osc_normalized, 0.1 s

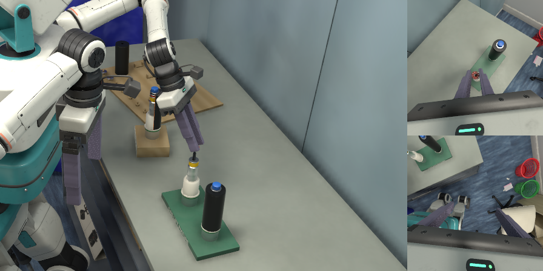R 300 -280 1151, 0 0 -100, 0 -100 0, 128. L 477 122 976, 44 -11 -89, -24 -97 0, 23. Base. Camera 557 -1138 1864, -4 83 -56, 99 12 10

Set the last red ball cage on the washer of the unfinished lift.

[0.000, 0.000, 0.000, 0.000, 0.000, 0.000, -1.00, -0.003, -0.004, -0.005, 0.000, 0.000, 0.000, 0.77, 0.000, 0.000, 0.000]
